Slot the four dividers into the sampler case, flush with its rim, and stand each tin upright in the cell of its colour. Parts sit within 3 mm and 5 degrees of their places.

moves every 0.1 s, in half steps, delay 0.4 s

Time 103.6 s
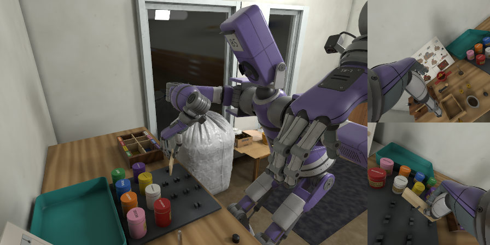C521 R482602429498600496400498495000t516539624i521555625m504553625r488551622e488558506 L542544317500600500593500536096t515512623i521394624m504394625r487393622e603558328

R456500567499538502500e512492541
R459500566499538502500e513488535
R458498568501538503500e513488535
R456498567501536503500e512494532
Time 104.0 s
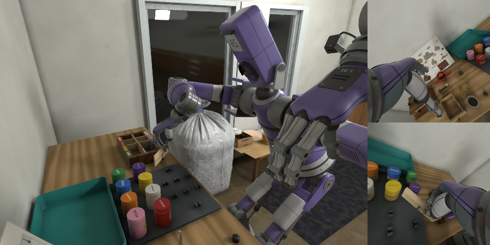C521 R474602442496600496402497519000t516539624i521555625m504553625r488551622e490554514 L542544317500600501593500536096t515512623i521394624m504394625r487393622e603558328

R456500567499536502500e511500529
R459502566501536503500e511492525
R458500568501538503500e512486520
R461504563501536503500
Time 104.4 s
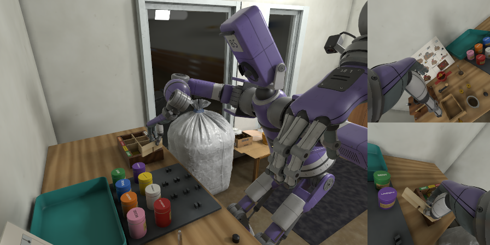C521 R464602457494600497411496546000t516539624i521555625m504553625r488551622e493551522 L542544317500600501593500536096t515512623i521394624m504394625r487393622e603558328

R465512556501532503500
R473522540501522503500
R488528518
R498522503500502500500
